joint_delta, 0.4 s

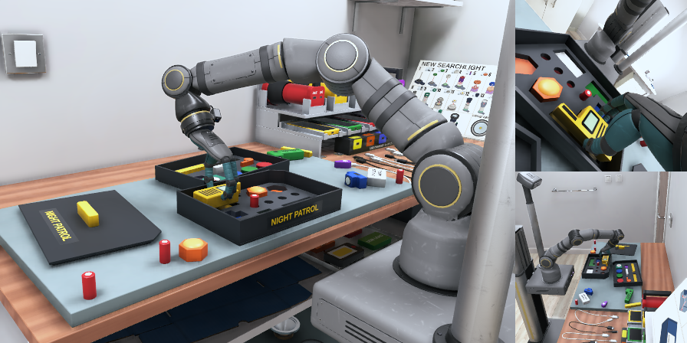R joints -1 47 34 65 -5 105 -148, 433 166 67, 1 2 -100, -100 -1 -1, 40, tips 13 13 105, 18 65 105, 3 66 105. Torso joints 480. Base. Camera -234 694 360, 70 -66 -29, -68 -73 4

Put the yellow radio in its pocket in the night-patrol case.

R504486499536493461499485t501521495i499487497m500493499 B500500500
